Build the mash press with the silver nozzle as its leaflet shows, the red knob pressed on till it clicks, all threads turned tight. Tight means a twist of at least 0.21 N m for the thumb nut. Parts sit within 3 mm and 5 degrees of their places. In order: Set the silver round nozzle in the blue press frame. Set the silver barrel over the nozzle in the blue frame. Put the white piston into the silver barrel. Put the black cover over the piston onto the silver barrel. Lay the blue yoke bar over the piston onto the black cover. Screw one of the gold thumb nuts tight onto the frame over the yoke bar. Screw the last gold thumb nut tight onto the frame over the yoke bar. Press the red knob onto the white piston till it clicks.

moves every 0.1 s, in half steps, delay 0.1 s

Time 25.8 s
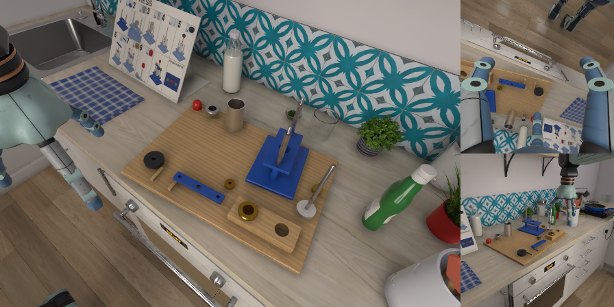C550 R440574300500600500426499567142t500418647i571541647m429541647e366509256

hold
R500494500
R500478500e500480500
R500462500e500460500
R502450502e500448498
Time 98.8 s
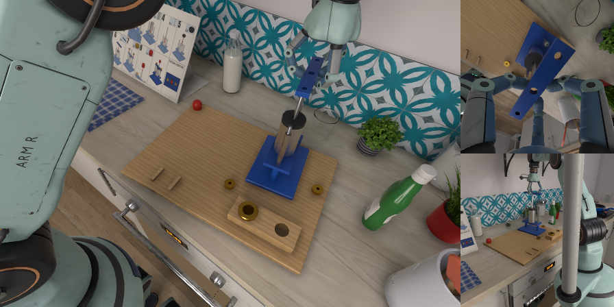C550 R544567356500600500591500459030t500475634i518513631m482513631e472510307

R496508502502500502500
R498510502
R498508502
R498508502
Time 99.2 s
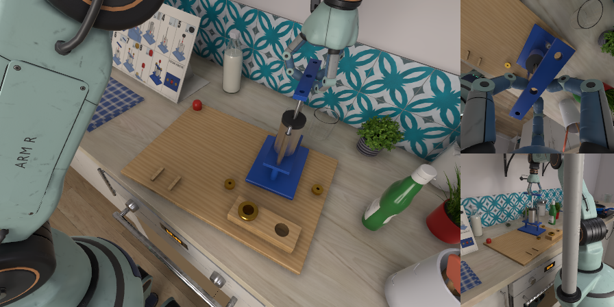C550 R543569356498600502591503460030t500475634i518513631m482513631e472510307

R500508500
R500508500
R500510500
hold
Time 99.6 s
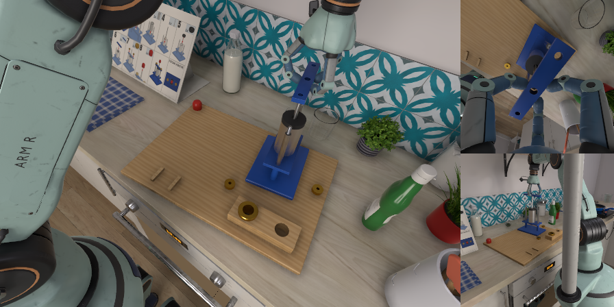C550 R543570356498600502591503460030t500475634i518513631m482513631e472510307

R500502500
hold
hold
hold
R500516500
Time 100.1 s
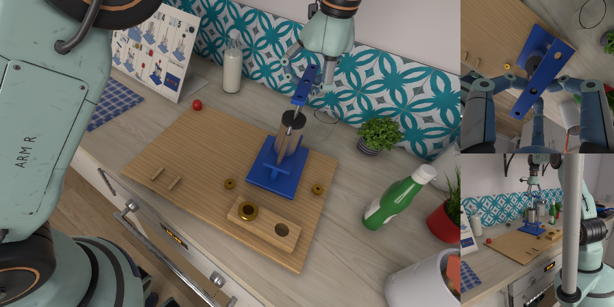C550 R543571356498600502591503460030t500475634i518513631m482513631e472510307

R500534500
R500546500
R498550500
R498546500
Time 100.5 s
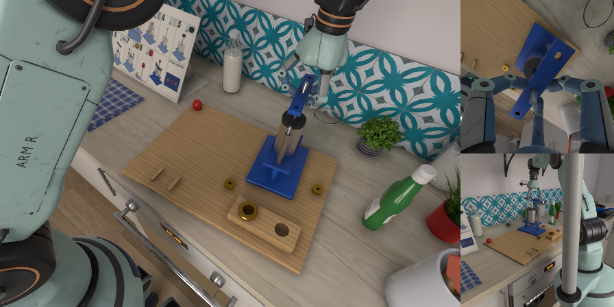C550 R543581356498600502591503460030t500475634i518513631m482513631e472510307

R500536500
R500524500
R500516500
hold
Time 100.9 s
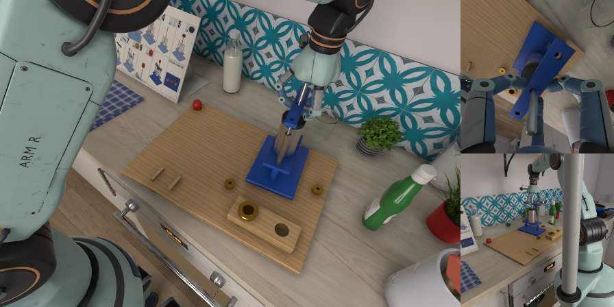C550 R543587356498600502591503460030t500475634i518513631m482513631e473511308

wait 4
R500500500
hold
hold
hold
R502502498
R502506498500500502500
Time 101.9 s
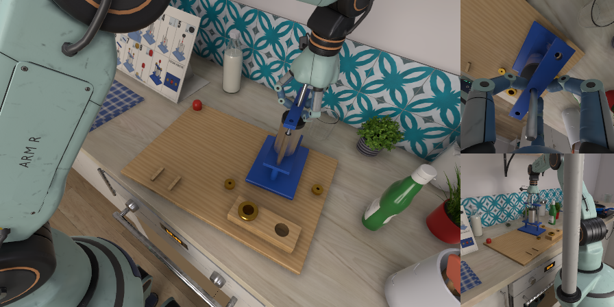C550 R543587356498600502591503460030t500475634i518513631m482513631e473511308

R502510498
R500510500
R500510500
R500510500
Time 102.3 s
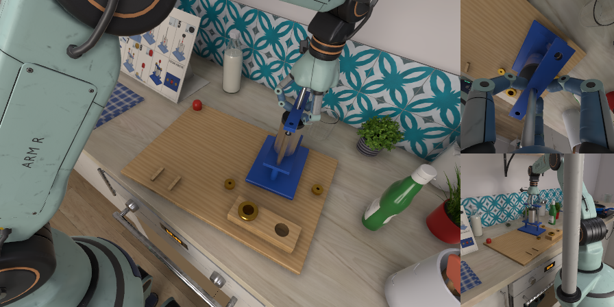C550 R543589356497600502591503460030t500475634i518513631m482513631e474511308

R500510500
R500510500
R500506500
hold
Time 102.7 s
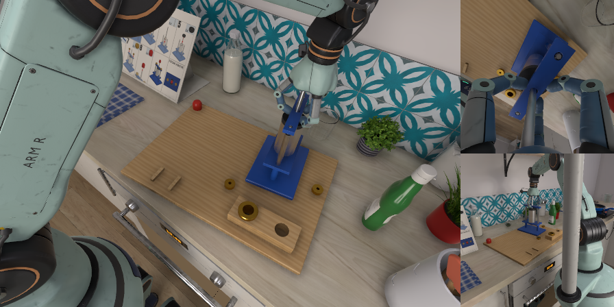C550 R543591356497600502591504460030t500475634i518513631m482513631e474512308

hold
R500502500t500504499i499497501m501497501
Rt500493508i511504511m489504511
Rt500469515i531516517m469516517
Rt500453512i544523513m456524513
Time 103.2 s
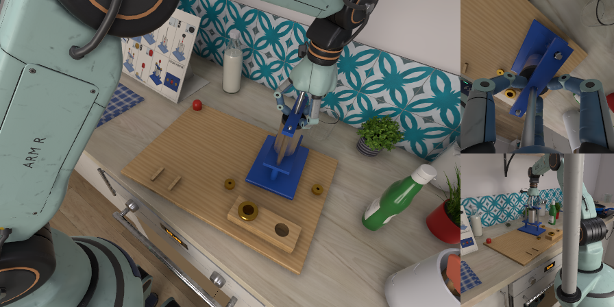C550 R543592356497600502591503460041t500471639i524515639m476515639e474512308

Rt500454506i540522504m460522504
Rt500469498
Rt500487497i511507497m489506497
hold
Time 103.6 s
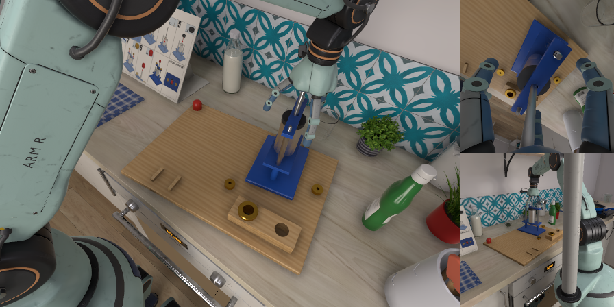C550 R543592356497600502591504460141t500421648i568539648m432539647e474512308

hold
R500476500t500512500i490494500m510494500
R496450502t500514500m511494500
R479430507500490500500i490494500m510494500
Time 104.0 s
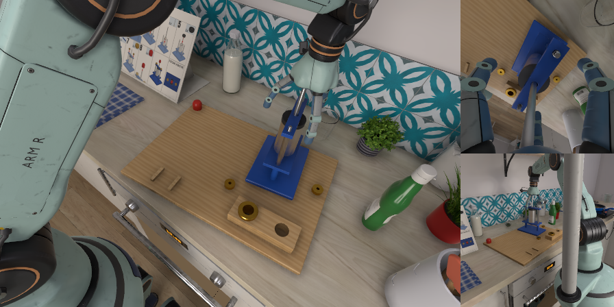C550 R543588356497600502591504460133t500426647i565537647m436537647e474511308

R459428515500478498500t500506500i491495500m510495500
R432462523500464498500t500505500i491494500m510494500
R410502529500454500500t500505500i491494500m510494500
R404528523500448500500t500506500i491495500m510494500
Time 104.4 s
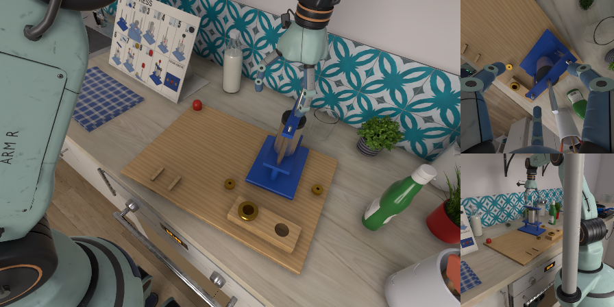C550 R532578360498600502598502479107t500436647i553530647m448530647e466506307

R403540507500446500500t500507500i490495500m510494500
R416544476500448500500t500508500i490495500m510494500
R428548449500446500500t500508500i490494500m510494500
R451548424500446500500t500509500i490494500m510494500
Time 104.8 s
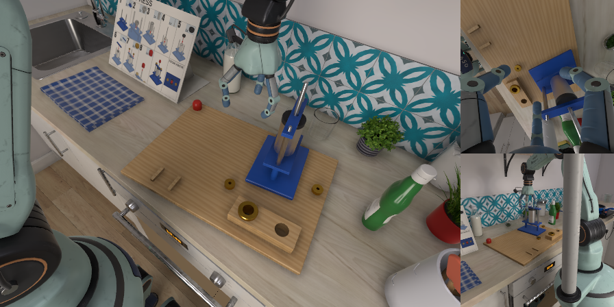C550 R512587358498600501598501519084t500445647i542524647m460523647e455500302

R472548414500448500500t500508500i491495500m505498500
R484560421500448500500t500511500i495497500m505498500
R489578433498450498500t500512500i497498500
R493592457498466498500t500502499i496498499m504497499
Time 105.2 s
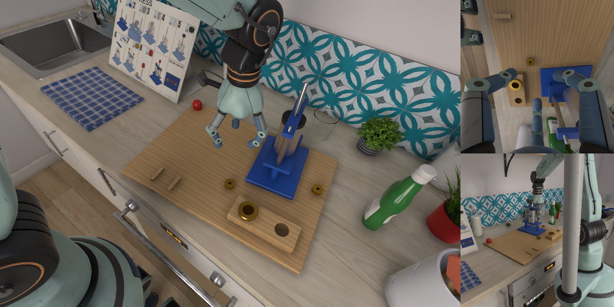C550 R506599341499600501583500555063t500457647i533519647m468519647e447495294

R494600477498480500500t500504499i491495498m508495498
R497602492t500503499i497498499m502498499
R500596498t500509499i494497499m506497499
R500574500t500503500i504502501m496502501
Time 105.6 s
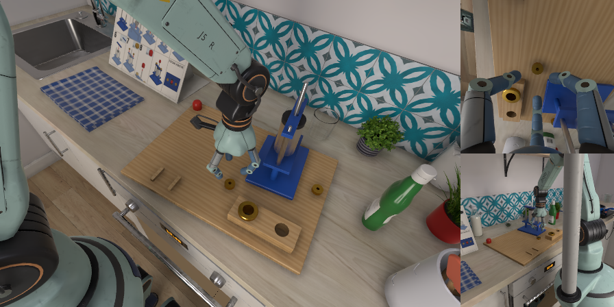C550 R505624337499600500575501566049t500464646i526515646m473515645e457500301

R498546500t500500501
R498524498i505503501m495503501
hold
R500500500
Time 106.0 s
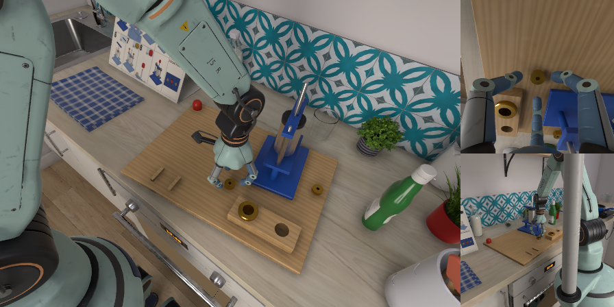C550 R505630337499600500575500566055t500464647i530517647m470517646e460502303

hold
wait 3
R500516500t500512500i490494500m510494500
R500534500t500513500
R500536500t500513500i489494500m511494500
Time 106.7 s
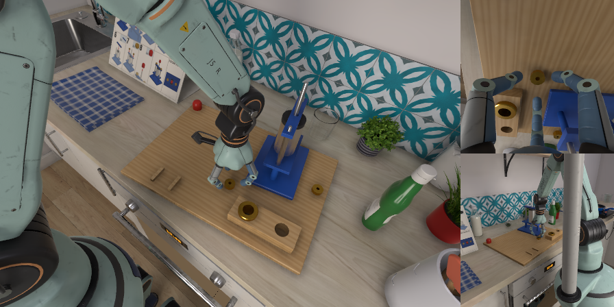C550 R505631337500600500575500566051t500467647i529517647m471517647e461503304

R498528500t500506500i490494500m510494500
R498514500t500506500i495497500m505497500
Ri499500500
R500502500t500505498i494497497m506497497
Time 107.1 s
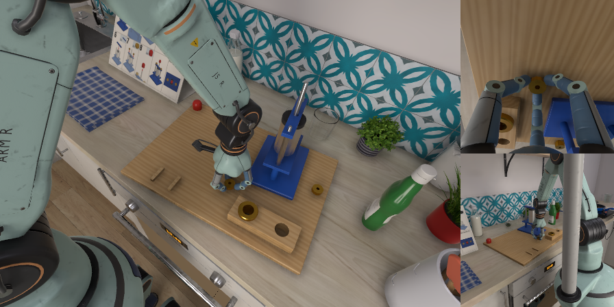C550 R505637337499600500575500566026t500479647i518511648m481510647e464505306

Rt500508496i488493494m511494494
Rt500511494i485491492m515492492
Rm514492493
hold
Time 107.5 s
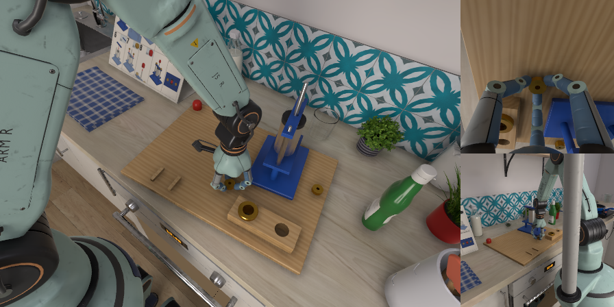C550 R505637337499600500575500566024t500480647i518510647m483510646e464505307

hold
hold
R500474500
R500446500
R500422500
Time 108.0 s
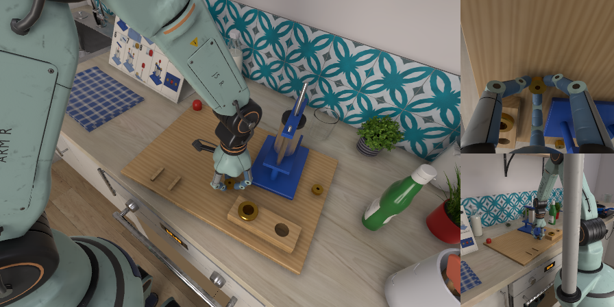C550 R505636337499600500575500566024t500481646i518510647m483510646e463504306

R502404500
R502396500
R502392500500498500500
R506398500500490500500
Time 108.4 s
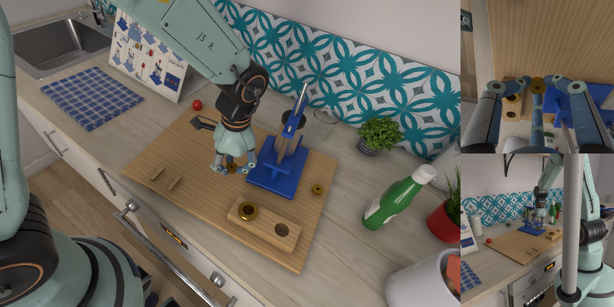C550 R505613337500600501575500566024t500481646i518510647m483510646e450496295

R514404501500478500500
R532420506498458500500
R547434510498440500500
R559446512498432502500
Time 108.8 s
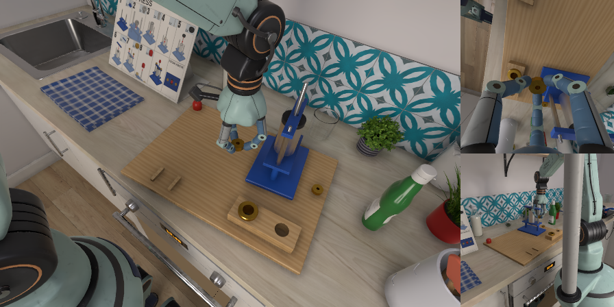C550 R510593337500600501557499582024t500481646i518510647m483510646e447495292

R563452513500430502500
R565454513500430500500
R565452513500430498500
R565452513500430498500
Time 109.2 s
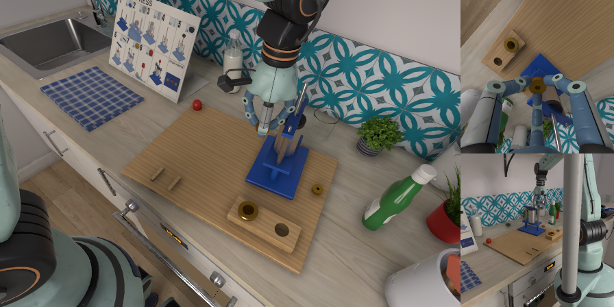C550 R522584340499600500515500599024t500481646i518510647m483510646e452497295

R563458513500434500500
R545482509500454500500
R526506506500476498500t500510496i485493493
R510510501
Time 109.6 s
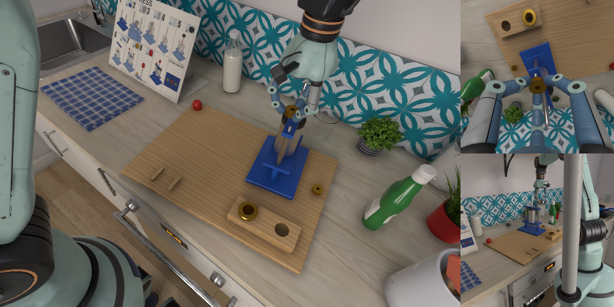C550 R534576342499600500470499595024t500481646i518510647m483510646e461501298

R502504500500498500500
R500500500
hold
hold
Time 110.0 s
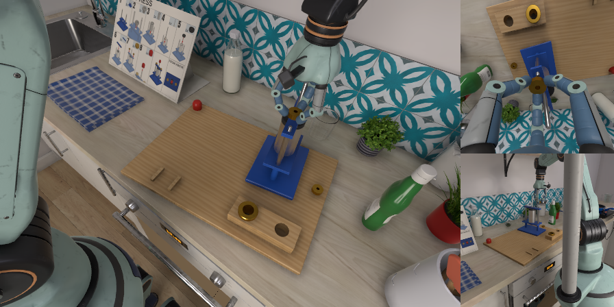C550 R536577342499600500466499594024t500481646i517511647m483510646e462502299

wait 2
R500502500
R500506500
R500510500
R500512502500500498500
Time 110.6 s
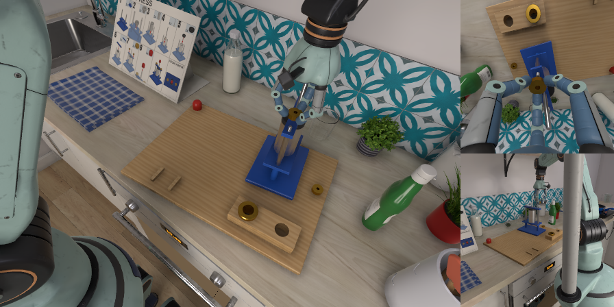C550 R536578342499600500466499594024t500481646i517511647m483510646e462502299

R500512502
R500510500
R500510500
R502510500
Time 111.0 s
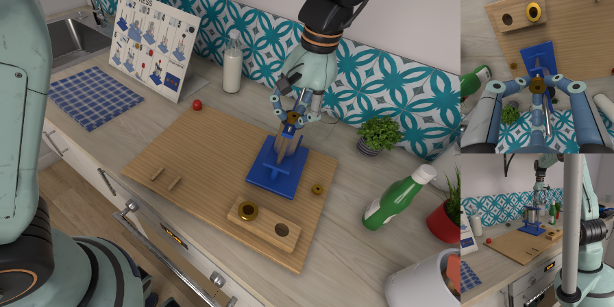C550 R536580343500600500466500594024t500481646i517511647m483510646e462502299

R500510502
R500510502
R500510500
R500510500
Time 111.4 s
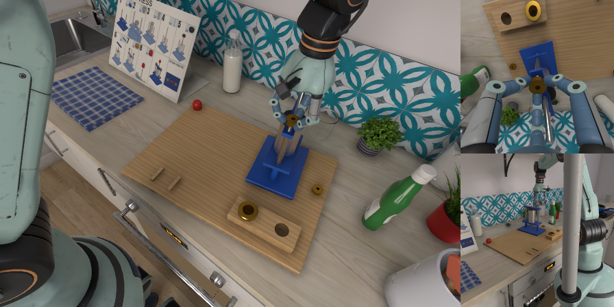C550 R536583343500600500466500594024t500481646i517511647m483510646e463502300

R500510500
R500510500
R500510500
R500512500
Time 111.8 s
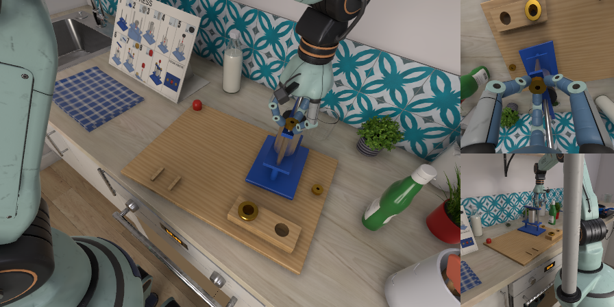C550 R536585343500600500466500594024t500481646i517511647m483510646e463502300

R500508500
R500500500
hold
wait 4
R502500500502542500500
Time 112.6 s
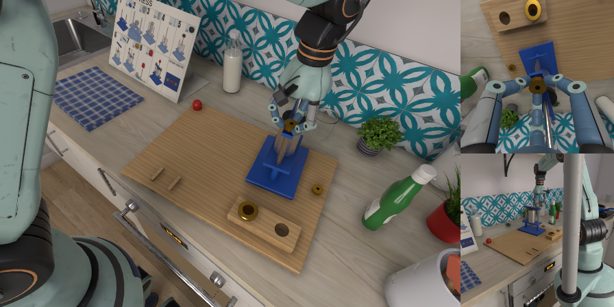C550 R536586343500600500466500594024t500481646i517511647m483510646e463502300

R502500500502586500500
R500502500500600500500
R500502500500600502500
R500502500500604502500
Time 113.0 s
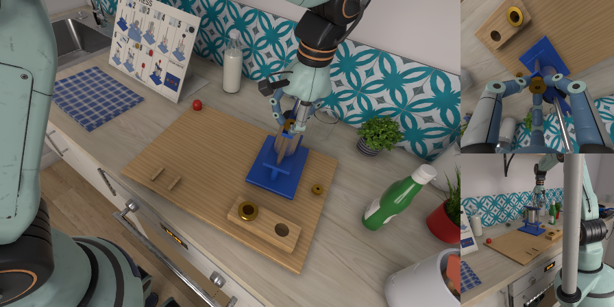C550 R536586343500600501515499599024t500481646i518510647m483511646e463502300

R500502500500604500500
R500502500500600500500
R500502500502596500500
R502502500502560500500
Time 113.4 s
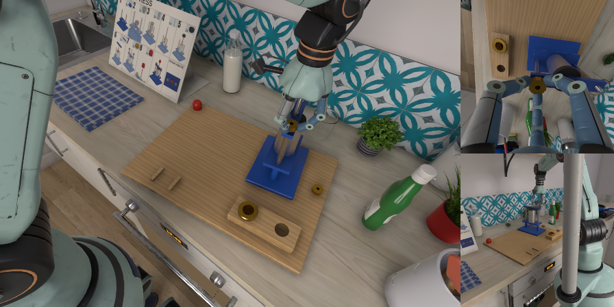C550 R536586343500600501584500554024t500481646i518510647m483510646e463502300

R502502500500524500500
hold
hold
R500496500t500508497i488496495m509493495
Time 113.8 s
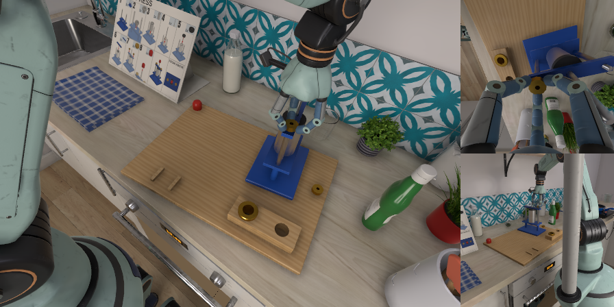C550 R536586343500600501593500537024t500480646i518510647m483510646e464502300

R502488500t500503499i496498499m503498499
R502476502t500499500i501500500m499501500
R500468502t500497500i503501500m498502500
R500478500t500496500i505503500m496503500
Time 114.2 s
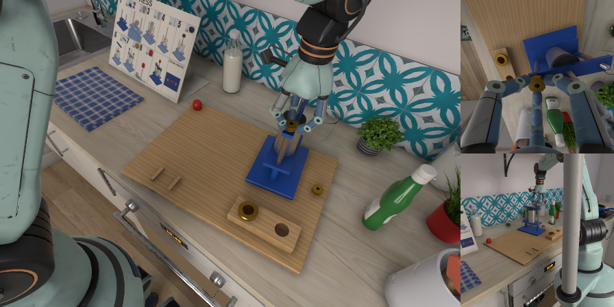C550 R536582343500600501593500537025t500479647i518510647m483510646e463502299

Rt500495500m495502500
hold
Rm498501500
R500500500498492502500t500507500i494497500m505497500
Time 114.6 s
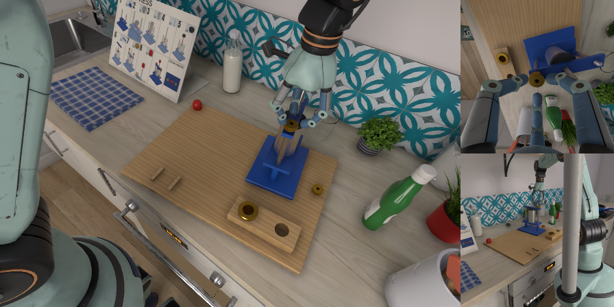C550 R536581343500600501593500537035t500474647i523513647m478513646e463502299

R500500500498456500500t500512500i489494500m510494500
R500500502500420500500t500512500i489494500m510494500
R500500502500402500500t500503499i496498498m503498499
R500500500500398500500t500509495i488493493m511494494
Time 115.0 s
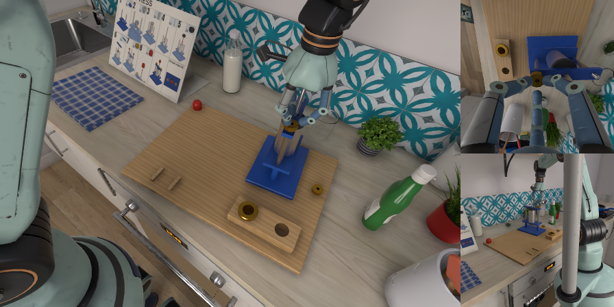C550 R536581343500600500577500564017t500485647i514508647m485508647e463502300

R500500500500398500500t500503499i495497498m504498499
R500500500500398500500t500510496i488493494m512493494
R500500500500398500500t500514493i483490489m517490489
R500500500500404500500t500516491i481489486m519489486
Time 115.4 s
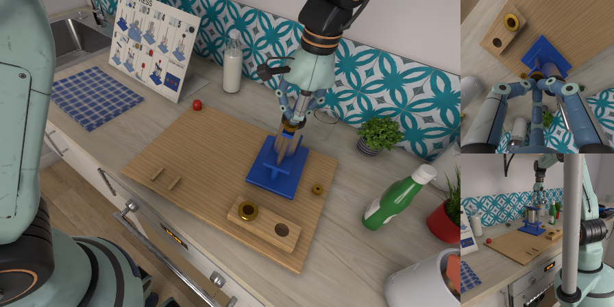C550 R536581343500600500501500600000t500492644i506503643m493504643e463502300

R500502500500442500500t500496503i504502503m496503503
R500502500500478500500t500497502i502501502m498502502
Rt500496501i504502502m497502502
R500502500t500498501i503502502m498501502
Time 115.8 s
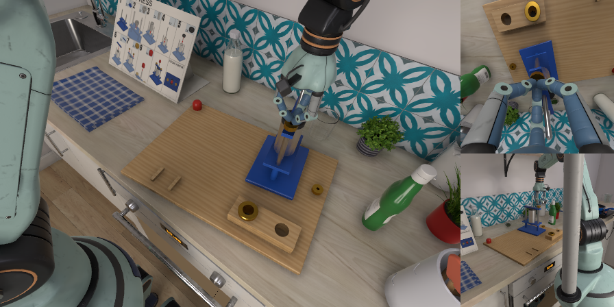C550 R536581343500600501466499594002t500490645i507504645m492504645e463502300

R500510500
R500518500500508500500
R500514500500544500500
R500510500500582502500
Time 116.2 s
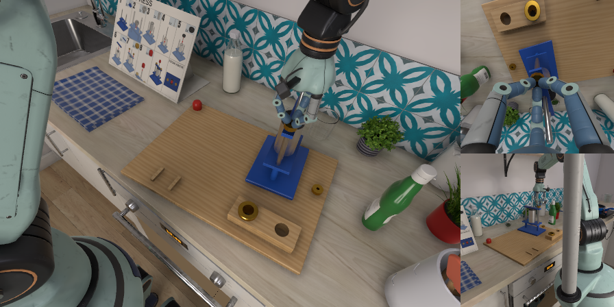C550 R536582343500600501472499596007t500489646i510505646m490506646e463502300

R500510500500600502500
R498510500500604500500
R498510500500606500500
R500510502500606502500t500500501
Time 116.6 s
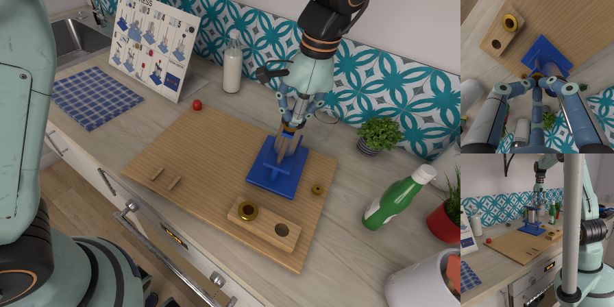C550 R536582343500600501534499594006t500489646i510505646m490506646e463502300

R500510502500606502500
R500510502500602500500m499500501
R500512502500604500500
R500512502502606500500t500499501
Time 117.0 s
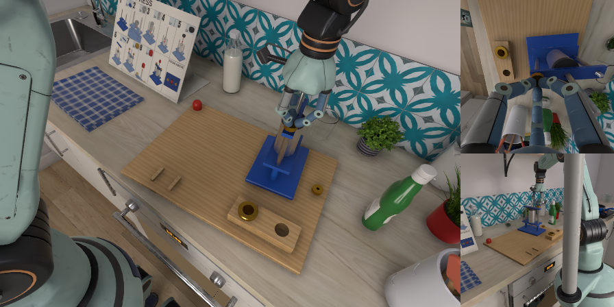C550 R536582343500600500590500544006t500489646i510506646m490506646e463502300

R500512504502606500500i501501501
R502512504500604500500
R502512504500606502500
R502512502500606500500i501500501
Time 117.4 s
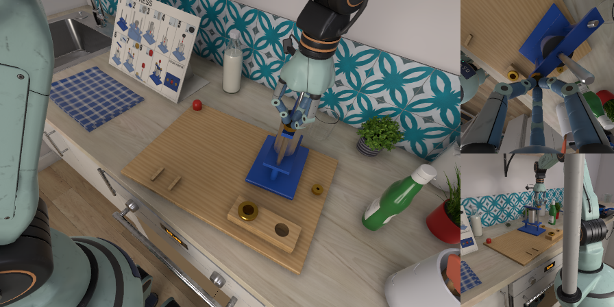C550 R536582343500600500595500468006t500489647i510506646m490506647e463502300

R502512502500606500500t500498501
R502512502500604500500
R502512502500604500500
R502512502500606500500
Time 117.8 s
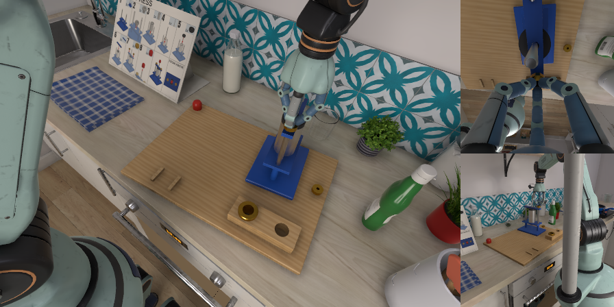C550 R536582343500600500545501411006t500489647i509506647m490506647e463502300

R504512502500606500500t500498501
R504512502500606500500
R502512502500606500500
R502512500500596500500t500497501
